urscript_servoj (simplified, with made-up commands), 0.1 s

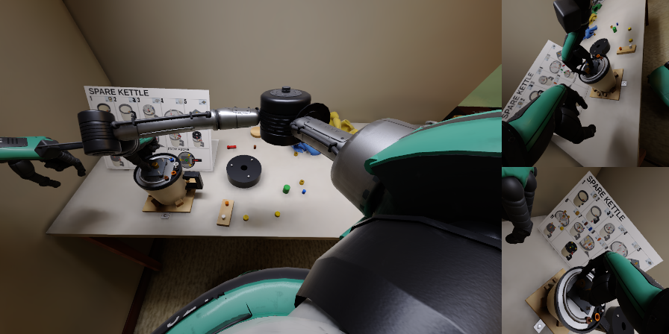R joints 77 14 -84 89 37 -91 88, 528 33 170, 1 -2 -100, 97 -25 2, 10, tips 9 28 125, 22 61 126, 7 45 70, -10 41 62, -22 40 56. L joints 68 46 -58 76 101 -77 -58, 545 202 197, 1 0 -100, -16 99 0, 22, tips 15 -21 124, 15 -73 125, 6 -43 74, -10 -40 66, -21 -39 60. Torso joints 317. Base. Head -32 48. Camera 91 -41 567, 52 -35 -77, -53 -85 3
right: servoj([1.3503, 0.2367, -1.4706, 1.5573, 0.6394, -1.5935, 1.5288])
right: rq_move(229)
right: set_thumb([0.009, 0.028, 0.125])
right: set_index([0.022, 0.061, 0.126])
right: set_middle([0.007, 0.045, 0.070])
right: set_ring([-0.010, 0.041, 0.062])
right: set_little([-0.022, 0.040, 0.056])
left: servoj([1.1803, 0.8021, -1.0087, 1.3319, 1.7541, -1.3523, -1.0166])
left: rq_move(197)
left: set_thumb([0.015, -0.021, 0.124])
left: set_index([0.015, -0.073, 0.125])
left: set_middle([0.006, -0.043, 0.074])
left: set_ring([-0.010, -0.040, 0.066])
left: set_little([-0.021, -0.039, 0.060])
set_torso([0.317])
set_base([0.000, 0.000, 0.0000])
set_head([-0.5582, 0.8385])

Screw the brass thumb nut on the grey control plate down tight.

right: rq_move(254)
right: set_thumb([0.003, 0.035, 0.125])
right: set_index([0.027, 0.054, 0.126])
right: set_ring([-0.010, 0.041, 0.061])
left: servoj([1.1804, 0.8016, -1.0088, 1.3311, 1.7540, -1.3525, -1.0169])
left: rq_move(196)
left: set_index([0.015, -0.071, 0.126])
left: set_ring([-0.010, -0.040, 0.065])
left: set_little([-0.022, -0.040, 0.059])
set_base([0.000, 0.000, -0.0001])
